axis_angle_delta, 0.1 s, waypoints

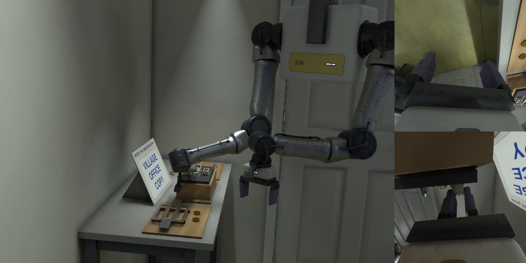R 275 -438 114, -81 -43 -39, 49 -87 -6, 19. L 449 -2 139, 0 0 -100, 0 -100 0, 94. Base. Camera 1644 666 612, -78 -60 -19, -62 79 3

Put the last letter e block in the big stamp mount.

right position: 0.0 0.0 -0.3; rotation: 0.31 -0.95 -0.08 0.1; gripper: 0.0
left position: 0.0 0.0 0.1
base: 0.0 0.0 0.0
